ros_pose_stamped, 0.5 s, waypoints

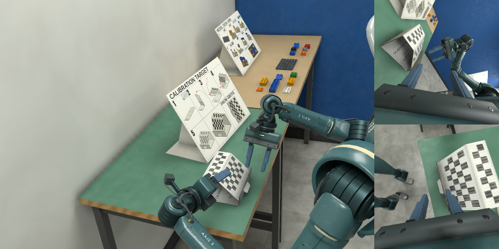R 488 62 90, -10 45 -89, 86 49 15, 42. L 442 252 157, 28 -94 -20, -51 -32 80, 66. Base. Camera -270 794 844, 74 -47 -48, -58 -81 -10
right_pose: {position: {x: 0.4881, y: 0.0624, z: 0.0903}, orientation: {x: -0.473, y: -0.849, z: -0.175, w: 0.158}}
right_gripper: {position: 0.0415}
left_pose: {position: {x: 0.4416, y: 0.2518, z: 0.1569}, orientation: {x: 0.763, y: -0.125, z: 0.276, w: 0.571}}
left_gripper: {position: 0.0658}
base: {forward: 0.0000, left: 0.0000, turn_left: 0.000}

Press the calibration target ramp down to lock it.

right_pose: {position: {x: 0.4605, y: 0.0272, z: 0.1113}, orientation: {x: -0.497, y: -0.806, z: -0.301, w: 0.117}}
right_gripper: {position: 0.0606}
left_pose: {position: {x: 0.4416, y: 0.2519, z: 0.1568}, orientation: {x: 0.763, y: -0.125, z: 0.276, w: 0.571}}
base: {forward: 0.0001, left: -0.0002, turn_left: 0.000}
